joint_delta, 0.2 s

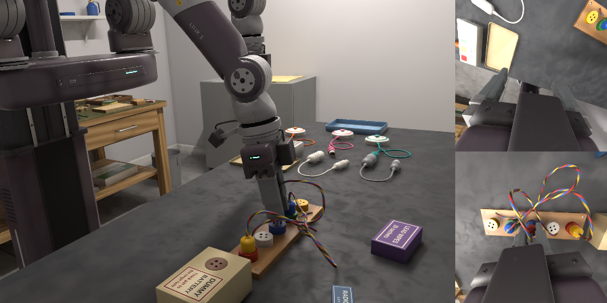R joints -13 59 28 55 1 28 4, 580 -69 56, 17 5 -98, 14 -99 -2, 21. L joints -5 28 19 108 0 25 12, 422 160 182, 0 0 -100, 13 -99 0, 94. Torso joints 791. Camera 816 -615 341, -49 82 -29, 87 50 -6

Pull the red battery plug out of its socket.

R500509498494494500520480 L500501500499500501500500
